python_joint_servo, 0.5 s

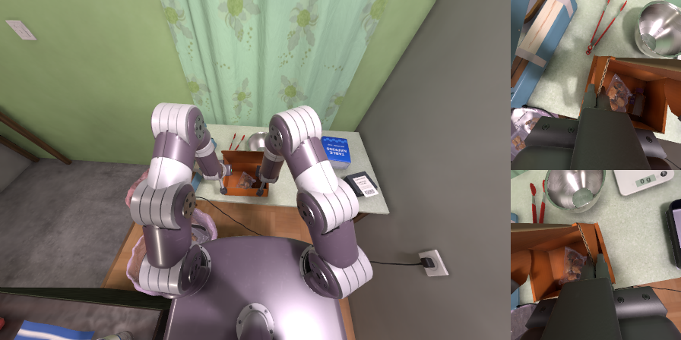R joints -26 42 7 122 34 -28 1, 485 -51 880, 58 -1 -81, -15 -98 -10, 7. L joints -6 37 15 121 5 -30 4, 498 151 880, 59 -2 -81, 3 -100 5, 7. Torso joints 707. Base. Head 0 55. Camera 15 0 1572, 57 0 -82, 0 -100 0
right.servo_j([-0.445, 0.737, 0.119, 2.131, 0.589, -0.486, 0.021])
right.gripper.move(0.007)
left.servo_j([-0.110, 0.645, 0.269, 2.115, 0.091, -0.519, 0.065])
left.gripper.move(0.007)
torso.move(0.707)
base.move(0.000, 0.000, 0.000)
head.move(0.000, 0.959)

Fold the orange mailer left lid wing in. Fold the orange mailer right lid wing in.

right.servo_j([-0.562, 0.835, 0.238, 2.137, 0.623, -0.891, 0.159])
left.servo_j([-0.109, 0.729, 0.413, 2.130, 0.056, -0.947, 0.111])
left.gripper.move(0.006)
head.move(0.002, 0.956)
